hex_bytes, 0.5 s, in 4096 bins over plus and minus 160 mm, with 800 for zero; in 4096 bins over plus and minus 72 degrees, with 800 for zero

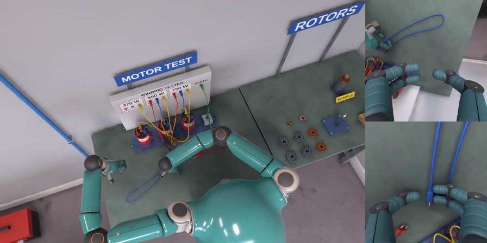R -139 1548 455, 4 97 22, -83 -9 55, 21, tips 0 -18 128, 12 20 130, -12 20 132. L -388 1356 387, 16 98 15, -93 20 -30, 21, tips 0 20 129, 12 -19 130, -12 -19 130. Base. Camera 1548, -5 90 43, 100 5 0

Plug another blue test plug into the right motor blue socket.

8097FA7E9800800800EDF80085F7FD8007AD8098007787F4800800800800800800D44800800800800800800800800800800800800
